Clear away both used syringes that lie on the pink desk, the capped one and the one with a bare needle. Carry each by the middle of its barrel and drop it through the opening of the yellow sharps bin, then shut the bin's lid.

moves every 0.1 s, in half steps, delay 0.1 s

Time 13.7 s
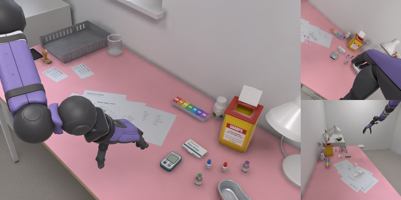C539 R488657389499600500571500571093t515490622i521603619m504605623r487605619l472601598e425578408

hold
Rm500499500
Ri498500500m500485501r500493502l500498501
Ri496500500m500461494r500464501l501481507
Ri495500500m501442477r501442485l504457503
Rm502448466r503439464l509440482
Rm502470470r504461461l509451468
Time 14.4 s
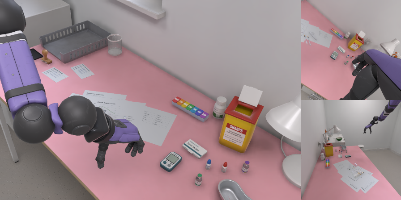C539 R488657389499600500571500571070t515490622i517603619m505548605r488548608l475559602e425578408

Ri499500500r503483472l507474470
Rm501497493l503492483
Rt500501500i500499500r500499494
R502512510500502500500t500509500i499492502r500500497
R504528526503504501500t500512500i499490503l501500499
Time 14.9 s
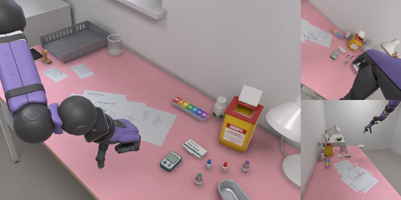C539 R488657389500600500571500570061t515492622i516601619m506536587r491532579l481532571e425579409

R507544549503508501500t500511500i500490503
R509554563500512500500t500509496i500490498
R503560581500512500500t500511488i501486486
R500558584500514500500t500510487i501488483
R500556582500514500500t501510488i501491486
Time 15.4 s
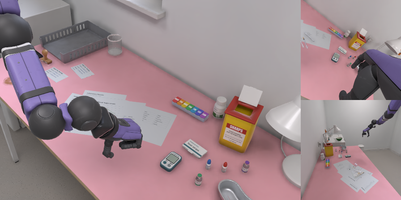C539 R489671407499600502578500563032t515511612i516581611m506536587r491532578l482532571e420599427

R497554588499516498500t502512492i502491494
R496548588499516498500t501512495i501490499
R491546593500516500500t501511497i501488499
R492542590497516499500t500508499i500495500
R489540593497516499500t501506498i501494497m500499498r500499498l501500498
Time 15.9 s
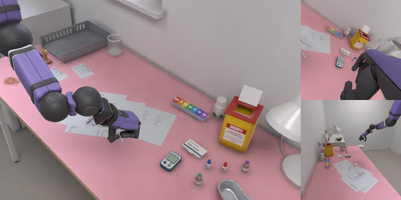C539 R488685431499600501586500551009t517527604i518567605m507536587r491532578l482532571e408614452

R487538594497516499500t500499500i500497500m499500500r500500499l501500500
R486536592499516498500t501500500m500500501
R482534596500516500500t500501501i500499501l500500501
R481530595500518500500t500503500
R479528595499516498500t500506498i501493497m500500499r500499499l500500499
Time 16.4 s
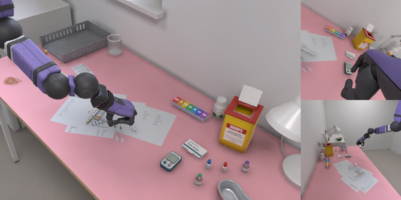C539 R484694457499600501593501537005t518530604i518564605m507536587r491532578l482532570e392620474

R475528595499516498500t501514494i503485492m500499496r500499496l501499497
R474528593499516498500t500503499i500497499m500500499r500500499l501500500
R472526590499514498500t500497502i499506503m500501501r500500501l501501502
R477520575499512498500
R480516556499510498500
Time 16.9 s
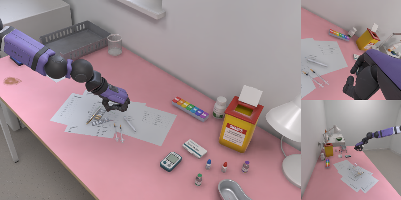C539 R476701481499600500597501524000t518534603i519561604m507536586r492531578l482532570e375619480

R490510532
R495504515500502500500
hold
hold
hold
R500504500
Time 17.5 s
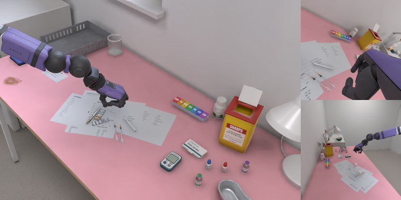C539 R475702485500600500598500521002t518532604i518563605m507537586r491531578l482532571e372619478

R500514500e500514500
R500528500e498530501
R500542500e500542500
R500552500e503544501
R500554500e504544500
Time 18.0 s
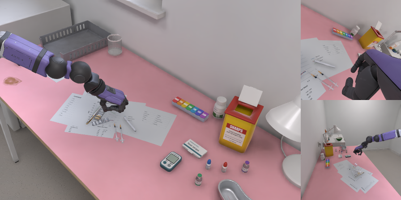C539 R475711485500600500598500522002t518532604i518563605m507537586r491531578l482532571e373627478

R500546500e502542499
R500540500e500540500
R500538500e498540501
R500538500e498540501
R500540500e498540501
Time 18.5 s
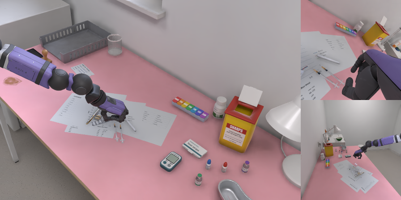C539 R475723485500600500598500522002t518532604i518563605m507537586r491531578l482532571e373638478

R500540500e500540500
R499540498e498540501
R500538500e498540501
R500532500e496540500
R500520500e494532500
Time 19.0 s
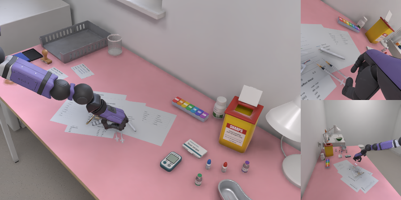C539 R475733485500600500598500522002t518532604i518563605m507537586r491531578l482532571e373649478

hold
hold
hold
hold
hold
R499504509
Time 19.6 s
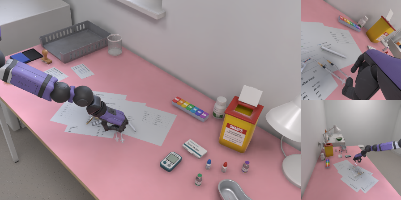C539 R475734485500600500598500522002t518532604i518563605m507537586r491531578l482532571e372651478

R498514522
R500526530500502500500
R499536529
R500542520
R498542510
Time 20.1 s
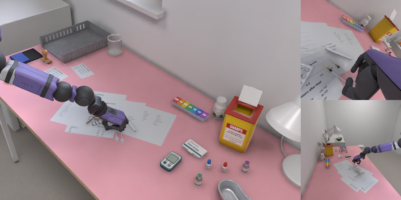C539 R475740491500600500598500521002t518532604i518563605m507537586r491531578l482532571e375651476

R500536504
R498530501
R500520500
R500510500
Ri499502501
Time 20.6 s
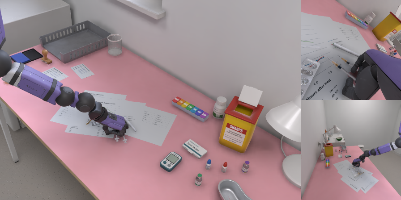C539 R475747492500600500598500521001t518533603i519561603m507537586r491531578l482532571e379651476

R496504500i499503502
Rt499499501
R497504499i499503502
Rt500498501i499504502
hold
Rt500498502i499504503
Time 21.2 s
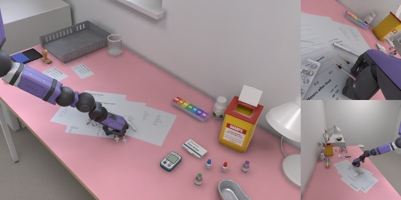C539 R475747492500600500598500521002t517533603i518562604m507537586r491531578l482532571e378651476

Ri499504503
Rt500504501i500497501
R497502499i500496500
Rt500504500
Rt500503500i501495499
Ri501495499
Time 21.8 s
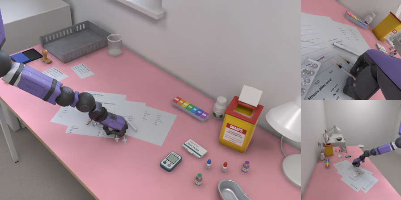C539 R475747492500600500598500521000t517536604i519559604m507537586r491531578l482532571e378651476

Rt500502500
R500500500t501500500i500499499
Rt501501499i501497498m500499499r500500498l500500499
Rt501503498i501495497m500498496r500499496l501499496
R500502500
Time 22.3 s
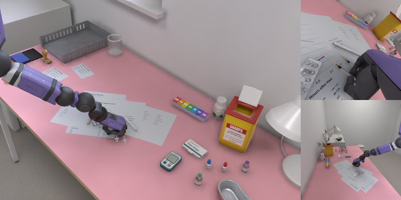C539 R475747492500600500598500521000t518538603i520555603m507536586r492531578l482532570e378651476

Rt500504499m500498496r500499496l502499496
R500502500m500498496r500499496l502500496
Rm500498496r500499496l501500496
Rm500499496r500499496l501499496
Rm500499496r500499496l501499496
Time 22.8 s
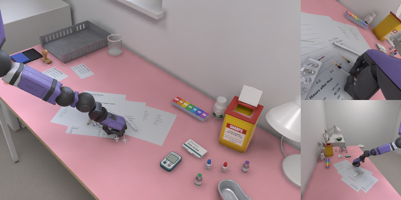C539 R475747492500600500598500521000t518539603i520554602m507533579r492530572l483531563e378651476

Rm500499496r500499496
hold
Rm500500497r500500497l500501499
hold
R500496500
R500486500499498498500m500500499r500500497
R505474502498496494500
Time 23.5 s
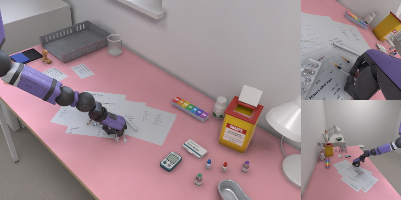C539 R475746492500600500598500521000t518539604i520554602m507532574r492529567l483531558e377651476

R510464504495494493500
R518454508492490490500
R527448513490486487500
R541444520488482486500
R552446526484480483500
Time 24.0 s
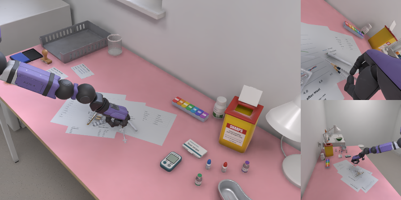C539 R481734494511599492594492532000t518539604i520554602m507532573r492529566l483531558e375651475

R560446529483478479500
R562448530483478479500
R566450533481478480500
R568450534481478480500
R567450535480478478500
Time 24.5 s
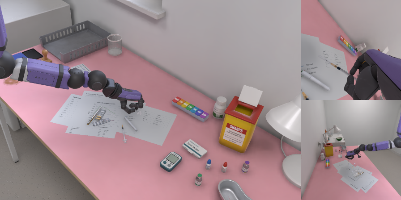C539 R499719503532593480583483553000t518539604i520554602m507532573r492529566l483531558e384652476

R567450535480478478500
R566452538478478479500
R566450538478478479500
R566450538481478480500
R566450538481478480500
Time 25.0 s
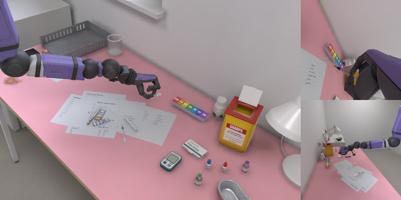C539 R518705512554579473566480572000t518539604i520554602m507532573r492529566l483531558e396651479

R566450538478480479500
R564448539478480479500
R564448539478480479500
R564448539478480479500
R563448541478480479500
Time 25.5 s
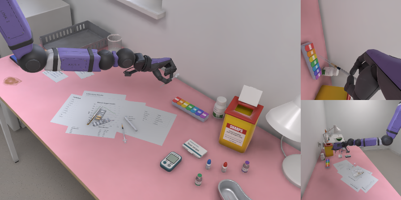C539 R536691523574561471547485587000t518539604i520554602m507532573r492529566l483531558e410649484

R563448541476482480500
R562448539476482480500
R561448537478482479500
R554454532482484482500
R541464526486486486500
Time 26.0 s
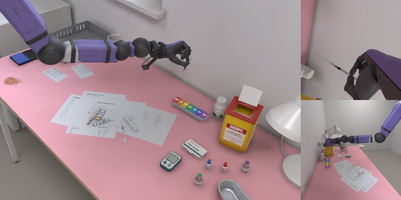C539 R553676533588539474530496595000t518539604i520554602m507532573r492529566l483531558e424644490

R527476517490490491500
R512490508494496496500
hold
hold
hold
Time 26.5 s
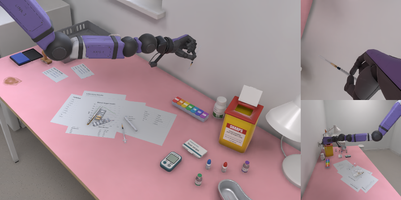C539 R557673536591534476526500597000t518539604i520554602m507532573r492529566l483531558e427642491

B500498500
B500490500
B500478500
B500466500
B500456500
B500447500
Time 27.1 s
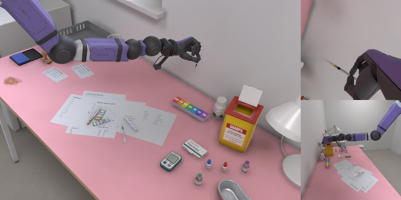C539 R564673528591534476526500597000t518539604i520554602m507532573r492529566l483531558e437642481

B500441500
B500436500
B500434500
B500434500
B500438500
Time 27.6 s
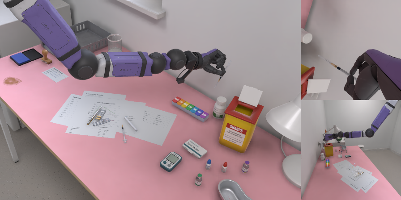C539 R587673504591534476526500597000t518539604i520554602m507532573r492529566l483531558e461642457

B500443500
B500450500
B500458500
B500469500
B500480500
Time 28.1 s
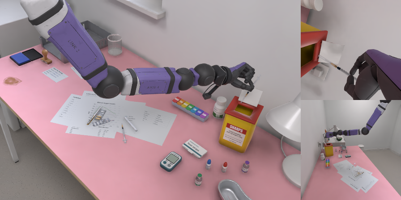C539 R607673485591534476526500597000t518539604i520554602m507532573r492529566l483531558e479642439

hold
hold
hold
hold
hold
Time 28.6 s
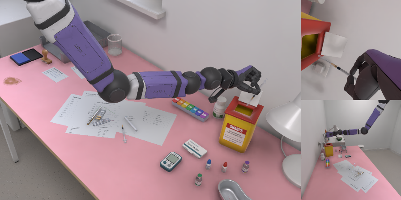C539 R609673483591534476526500597000t518539604i520554602m507532573r492529566l483531558e480642438

hold
R496522506
R490544513
R484560513
R483562511
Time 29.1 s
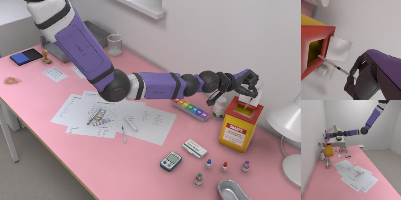C539 R607681484591534476526500597000t518539604i520554602m507532573r492529566l483531558e480642439

R482558508
R485546506
R490528502
hold
hold
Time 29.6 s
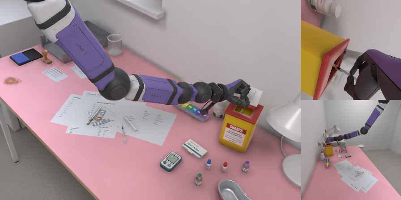C539 R604691486591534476526500597000t518539604i520554602m507532573r492529566l483531558e480641440

hold
Rt500502499i500498499r500500499
Rt501500500i500499500r500500499l501500500
Rt500498500i500501500r499500500l500500499
Rt500497500i500503500r499500500l500500501
Rt500495501i499507501m500500502r500500501l500500502
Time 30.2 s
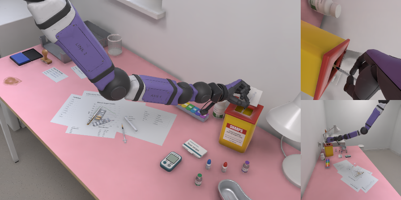C539 R604691486591534476526500597000t518537604i520555602m507532573r492529566l483531558e480641440

Rt499490500i498512502m500502507r500500503l500500506
Rt500493500i498510502l499501505
Rm500501504r500500503l500501508
Rm500501503r500501503l500501505
Rm500501503r500501503
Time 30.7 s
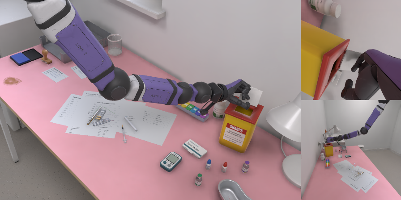C539 R604691486591534476526500597006t518529604i518566605m507534580r492529572l482532565e480641440

R490502502501502502500r500501503l500501502
R469504504507506506500m499501503r500501503l500501502
R445510508513512510500m499501503r499501503l500501502
R426514509516518513500m500501503r499501503l500500502
R412518513520520516500m500501503
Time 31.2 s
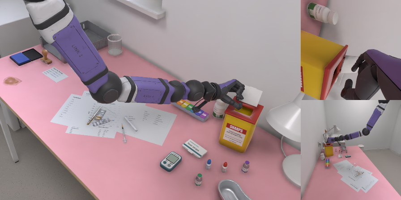C539 R593693487586542471534494594007t518529604i518567605m506535585r491531577l482533568e470646439

R405522511523520519500
R406526509523522519500l500500501
R407530506521522519500
R407532506521522519500
R408536502521522519500l501500501
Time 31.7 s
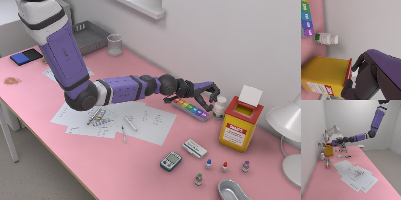C539 R567701489570563467554484583008t518529604i518567605m506536586r491531578l481532569e454650435

R408538503524520520500
R408538502524520520500
R408538502521520519500l500500501
R406538502521522519500
R405536501522522521500
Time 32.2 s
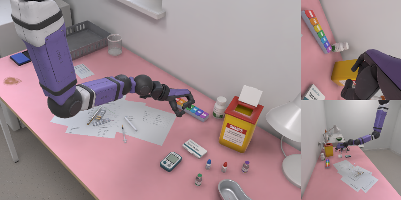C539 R541712489550581470572480566008t518529604i518567605m506536586r491531578l482532570e444652429

R405536501522520521500
R407534500522520521500
R405536501520520522500
R405536501520522522500
R407538500520522522500
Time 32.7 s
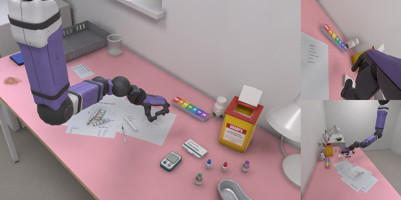C539 R514722489528594480587484547008t518529604i518567605m506536586r491531578l482532570e440652421

R409540499520522522500
R408546497519522520500
R410548498519522520500
R417552498517522521500
R429548497516518517500
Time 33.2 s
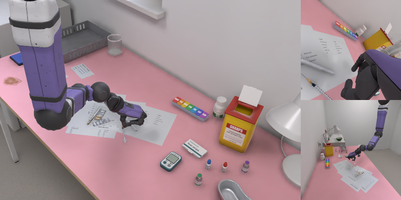C539 R490734489507600494597494526008t518529604i518567605m506536586r491531578l482532570e440652417

R445538499512514514500
R466524497506510510500
R486510502
hold
hold
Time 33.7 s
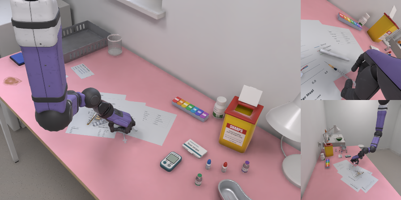C539 R481740489500600499598500518008t518529604i518567605m506536586r491531578l482532570e441652416

hold
hold
hold
R501500502
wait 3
R500502500502500499500t500503500i501497500
R506510500t500502499i500498499r500500499l501500500
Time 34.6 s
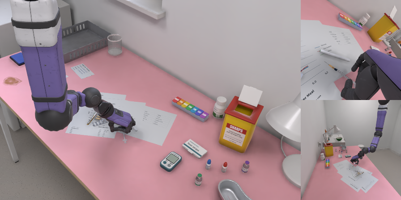C539 R481740489500600499598500518007t518529604i518566605m506536586r491531578l482532570e441652416

R511518500503498501500t499503500i500497500l500500501
R510524502503496501500t500501500i500499500
R504528500t500503499i501496499m500499496r500499496l501500497
R500528500500498500500t500499500i500499500m500500501r500500499l501501500
R500522500t500502499i500497499m500500499r500500498l501500499
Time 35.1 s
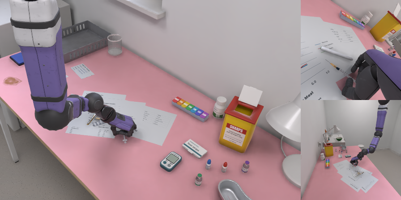C539 R483746489500600500598500520001t518532603i519562604m506535584r491531576l482532568e440652418

R500512500t500500501i500501501m500501502r500501502l500501502
R499508498r500500501l500500502
R497504499t500499501i499503502
Ri499504502
Ri499504503
Rt500498502i499504503
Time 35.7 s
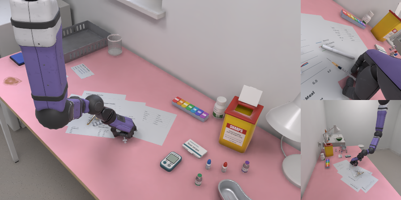C539 R483747490500600501598500520001t517533604i518562604m506536586r491531578l482532570e440652418

hold
R499504498i499505504
Rt500503501i500499502
R499504498t500504500i500497500
R499502498i500496500
Rt500504500i500496499
Ri500496499
Ri500496499
